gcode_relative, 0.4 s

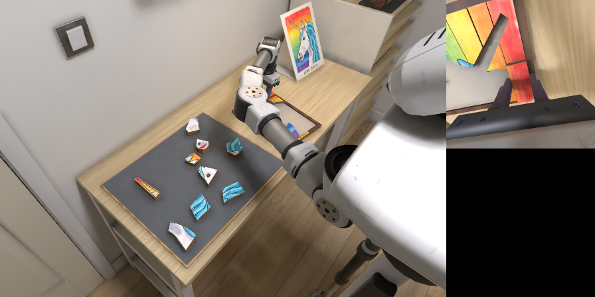R 756 -416 40, 1 1 -100, 99 -14 1, 37. Base. Camera 188 458 842, 45 -49 -74, -74 -67 0

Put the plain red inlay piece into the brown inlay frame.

G91 G1 X-1.0 Y0.1 Z-6.8 A0.6 B0.5 C0.0 S26.9
